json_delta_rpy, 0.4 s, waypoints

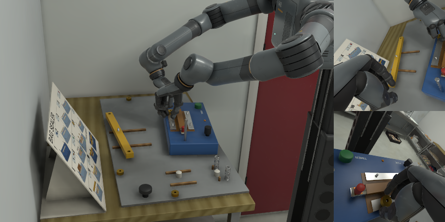R 503 -126 94, 1 1 -100, -75 67 0, 27, tips 17 25 124, 25 68 125, 6 68 124, -13 40 67. L 521 150 207, -1 0 -100, -82 57 1, 12, tips 16 -33 124, 25 -61 125, 6 -61 124, -13 -40 67. Base. Camera 591 1430 840, -4 -90 -44, -100 3 3

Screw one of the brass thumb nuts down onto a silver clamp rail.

{"right": {"position": {"x": 0.2, "y": 0.8, "z": -0.2}, "rotation": {"roll": -0.5, "pitch": 0.5, "yaw": 49.4}, "grip": 0.27, "thumb": {"thumb_x": 0.1, "thumb_y": 0.0, "thumb_z": 0.0}, "index": {"index_x": -0.3, "index_y": 0.1, "index_z": 0.0}, "middle": {"middle_x": 0.0, "middle_y": -0.7, "middle_z": 0.0}, "ring": {"ring_x": -0.1, "ring_y": 0.0, "ring_z": -0.2}}, "left": {"position": {"x": -0.4, "y": 0.1, "z": 0.2}, "rotation": {"roll": -0.1, "pitch": 0.0, "yaw": 0.0}, "thumb": {"thumb_x": 0.0, "thumb_y": -0.3, "thumb_z": 0.3}, "index": {"index_x": 0.1, "index_y": 0.5, "index_z": 0.2}, "middle": {"middle_x": 0.0, "middle_y": 0.0, "middle_z": 0.3}, "ring": {"ring_x": -0.2, "ring_y": -0.1, "ring_z": -0.8}}}
